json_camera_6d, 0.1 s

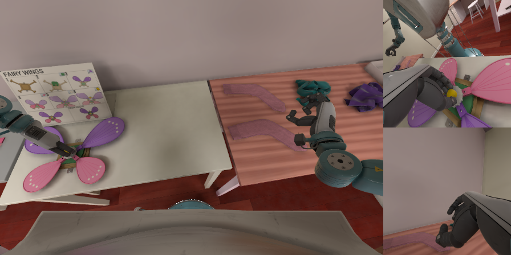R 344 -71 478, -20 -40 89, 64 -75 -19, 17, tips 17 25 106, 17 70 108, 6 44 74. L -484 89 556, 0 50 86, -92 -33 20, 17, tips 15 -30 124, 24 -63 125, 7 -62 125. Base. Head 0 60. Camera 574, 0 -50 -87
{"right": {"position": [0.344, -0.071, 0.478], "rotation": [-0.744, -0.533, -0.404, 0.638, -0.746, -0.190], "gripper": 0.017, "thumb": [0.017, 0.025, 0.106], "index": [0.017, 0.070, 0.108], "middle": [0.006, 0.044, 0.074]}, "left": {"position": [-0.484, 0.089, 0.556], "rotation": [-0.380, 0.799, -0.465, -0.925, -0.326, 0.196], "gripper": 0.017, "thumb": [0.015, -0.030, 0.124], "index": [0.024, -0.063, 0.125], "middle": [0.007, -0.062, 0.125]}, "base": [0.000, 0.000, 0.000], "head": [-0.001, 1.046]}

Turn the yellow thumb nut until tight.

{"right": {"position": [0.344, -0.070, 0.478], "rotation": [-0.744, -0.532, -0.404, 0.638, -0.746, -0.190], "gripper": 0.017, "thumb": [0.017, 0.024, 0.106], "index": [0.017, 0.070, 0.108], "middle": [0.006, 0.044, 0.074]}, "left": {"position": [-0.483, 0.090, 0.556], "rotation": [-0.379, 0.798, -0.468, -0.925, -0.325, 0.195], "gripper": 0.003, "thumb": [0.013, -0.038, 0.122], "index": [0.024, -0.059, 0.124], "middle": [0.007, -0.058, 0.124]}, "base": [0.000, 0.000, 0.000], "head": [-0.003, 1.045]}
